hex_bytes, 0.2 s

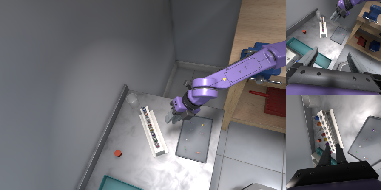R -39 748 329, -60 79 -12, 79 61 10, 20. L 4 623 -4, -4 67 74, 100 2 4, 94. Camera 884, -17 84 51, 98 20 0

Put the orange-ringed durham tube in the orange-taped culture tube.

6AF8E47AD869861425C96800800800800800800000
